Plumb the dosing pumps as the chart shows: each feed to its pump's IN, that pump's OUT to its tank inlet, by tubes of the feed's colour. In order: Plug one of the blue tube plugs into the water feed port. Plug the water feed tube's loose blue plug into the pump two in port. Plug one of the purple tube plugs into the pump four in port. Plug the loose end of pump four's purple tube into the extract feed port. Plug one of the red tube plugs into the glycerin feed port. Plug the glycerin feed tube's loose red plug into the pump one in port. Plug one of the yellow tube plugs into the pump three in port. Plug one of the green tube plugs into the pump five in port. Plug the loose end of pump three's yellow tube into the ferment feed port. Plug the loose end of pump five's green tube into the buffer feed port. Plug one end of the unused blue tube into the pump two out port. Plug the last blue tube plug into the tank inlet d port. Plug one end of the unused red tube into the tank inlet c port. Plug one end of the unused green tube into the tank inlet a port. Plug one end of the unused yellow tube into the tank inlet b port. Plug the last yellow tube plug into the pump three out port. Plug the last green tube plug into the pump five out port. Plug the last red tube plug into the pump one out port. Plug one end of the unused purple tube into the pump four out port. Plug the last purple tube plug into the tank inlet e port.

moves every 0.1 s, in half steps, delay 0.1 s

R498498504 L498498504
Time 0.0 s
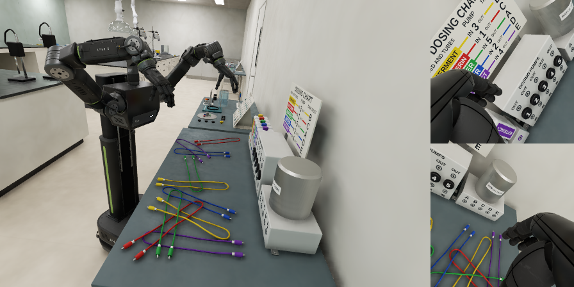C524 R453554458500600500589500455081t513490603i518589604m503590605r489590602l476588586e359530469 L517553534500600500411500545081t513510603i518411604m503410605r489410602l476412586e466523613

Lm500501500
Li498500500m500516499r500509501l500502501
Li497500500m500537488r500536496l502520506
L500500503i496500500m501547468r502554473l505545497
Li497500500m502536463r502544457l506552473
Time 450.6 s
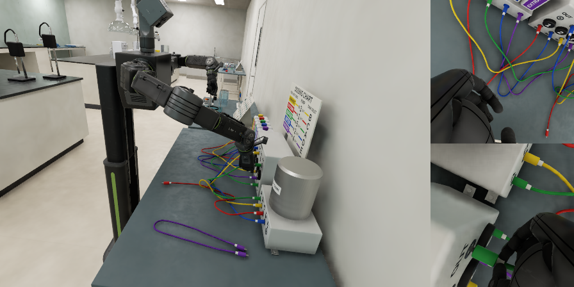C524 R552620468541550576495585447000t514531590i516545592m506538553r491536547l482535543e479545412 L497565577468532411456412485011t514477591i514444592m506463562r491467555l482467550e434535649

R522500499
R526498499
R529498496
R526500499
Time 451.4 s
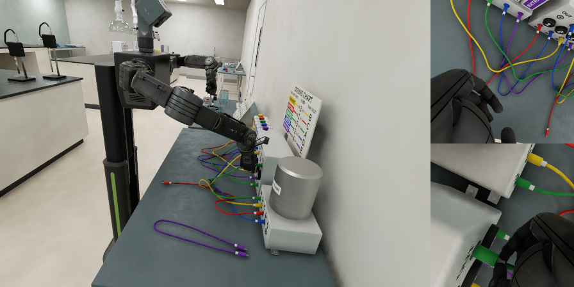C524 R554620469541550576495585447000t514532590i516545591m506538553r491536547l482535543e480545413 L496565577468532411455412485011t514477591i514444592m506463562r491467555l482467550e434535649

R506500498
R499500498
R496500498
Rt501507496i501493496m500500502r500499501l500500501
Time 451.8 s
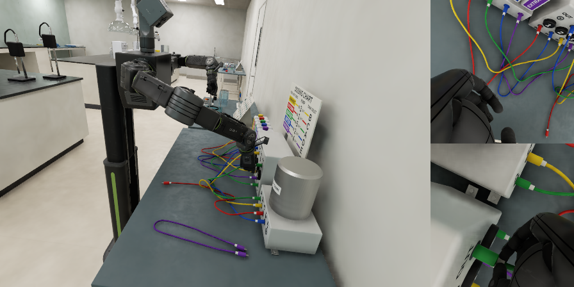C524 R554620469542550576495585447000t514532590i516545592m506538553r491536547l482535543e480545412 L498565577468532411456412485011t514477591i514444592m506463562r491467555l482467550e434535649

R496498498t501498499i500503499m500500504r500499502l500499503
Rt500492500i499510500m500499508r500498507l501497505
Rt500491500i499511500m500499504l501498506
Rt500492501i499509501m500500502
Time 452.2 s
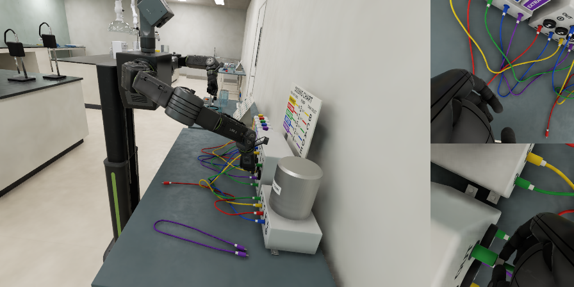C524 R553620468541550576496585447004t515527590i515551591m506537559r492534552l482533547e479545412 L498565577468532411456412485011t514477591i514444592m506463562r491467555l482467550e434535649

R497498500t500497500i500503500m500500503
Ri500501500r500500502
Rt500501500
hold
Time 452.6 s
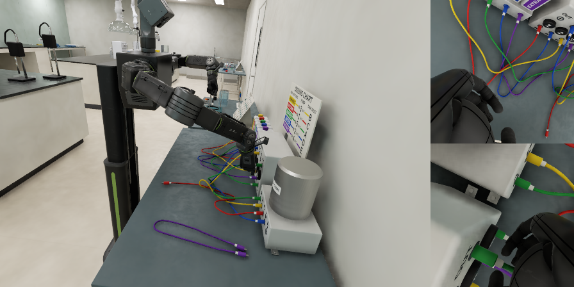C524 R553620468541550576496585447011t514523590i515556592m506537562r492534555l482533550e479545412 L498565577468532411456412485011t514477591i514444592m506463562r491467555l482467550e434535649

R493496500
R474488501e489484488
R451480503500498500500
R436476504496486501500
R431478503493472500500
